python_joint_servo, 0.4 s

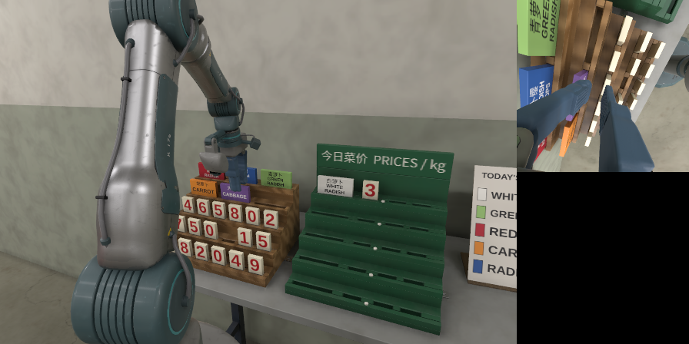R joints -16 22 102 -2 51 -72, 555 140 217, 9 -1 -100, -100 1 -9, 20. Torso joints 138. Base. Camera -222 -318 593, 84 42 -35, 42 -90 -6
arm.servo_j([-0.276, 0.384, 1.787, -0.042, 0.887, -1.255])
arm.gripper.move(0.020)
torso.move(0.138)
base.move(0.000, 0.000, 0.000)

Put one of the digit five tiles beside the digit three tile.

arm.servo_j([-0.396, 0.450, 1.777, -0.036, 0.849, -1.137])
